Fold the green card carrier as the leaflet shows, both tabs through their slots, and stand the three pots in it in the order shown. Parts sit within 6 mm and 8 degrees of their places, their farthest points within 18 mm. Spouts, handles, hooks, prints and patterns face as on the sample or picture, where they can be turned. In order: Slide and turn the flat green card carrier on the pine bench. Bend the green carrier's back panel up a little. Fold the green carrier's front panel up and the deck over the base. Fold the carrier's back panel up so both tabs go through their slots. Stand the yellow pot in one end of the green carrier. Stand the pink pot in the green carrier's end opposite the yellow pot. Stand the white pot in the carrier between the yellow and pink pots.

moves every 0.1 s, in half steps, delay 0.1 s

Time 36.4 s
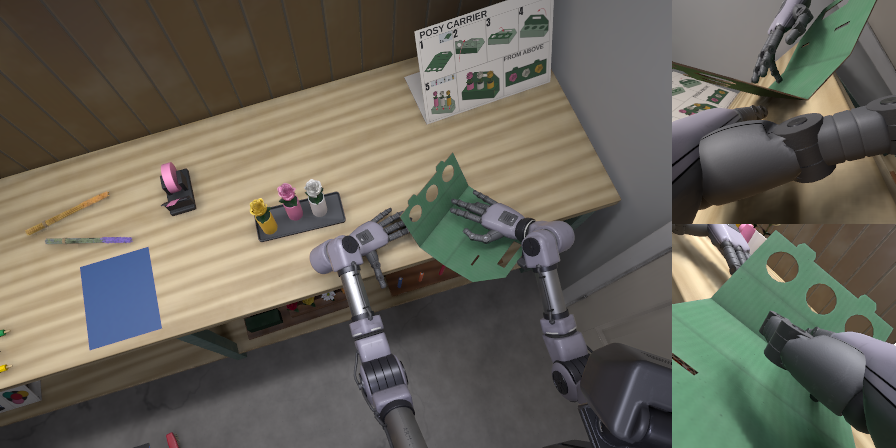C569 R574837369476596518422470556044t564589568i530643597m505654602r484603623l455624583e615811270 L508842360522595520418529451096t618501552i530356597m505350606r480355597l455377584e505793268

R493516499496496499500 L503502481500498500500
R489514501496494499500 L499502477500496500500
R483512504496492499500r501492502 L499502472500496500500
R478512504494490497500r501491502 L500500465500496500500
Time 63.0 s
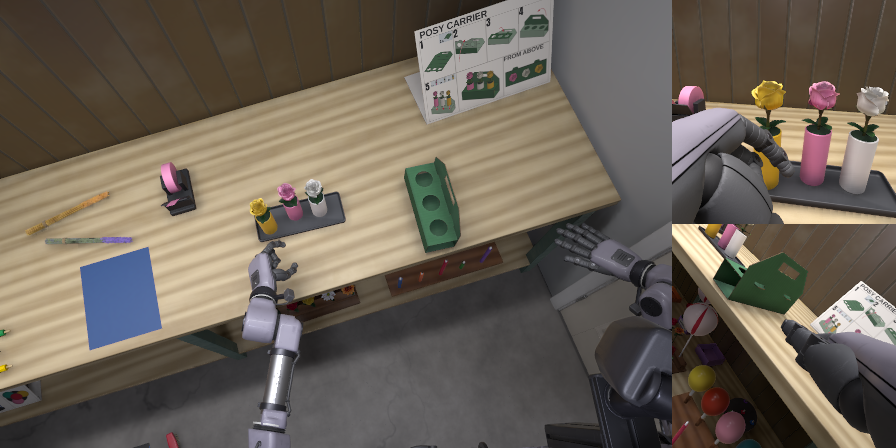C569 R633822339481597518431474567028t556604574i530640601m505653602r480644598l456620589e670815242 L444809344545573552561517423029t515484624i523422626m505457574r489460565l473462559e449776218

L417492538488468489500t500504500
L427498547488470489500
L437500554490472491500
L457502544493478493500
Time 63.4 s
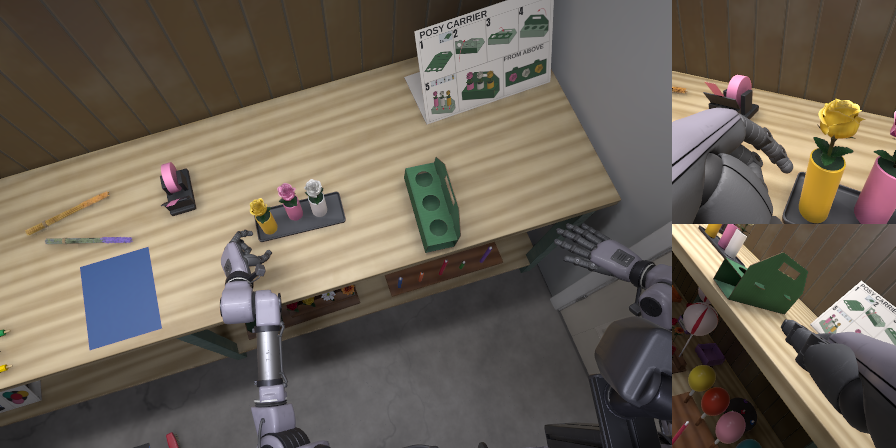C569 R633822339482597518430474567028t556604574i530640601m505653602r480644598l456620589e670815242 L426808353540574555578505437035t515488624i524419625m505456574r489460566l473462559e453783231

L472502531494486495500
L487502515
hold
hold
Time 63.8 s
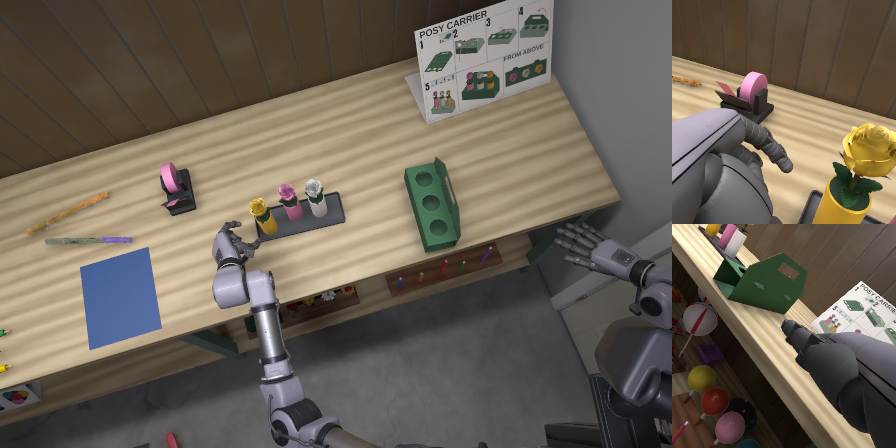C569 R633822339482597518430474567028t556604574i530640601m505653602r480644598l456620589e670815242 L420808359538574555583500444036t515488624i524418625m505456574r489460566l473462559e459787245

L500502500500498500500
hold
hold
L506504508
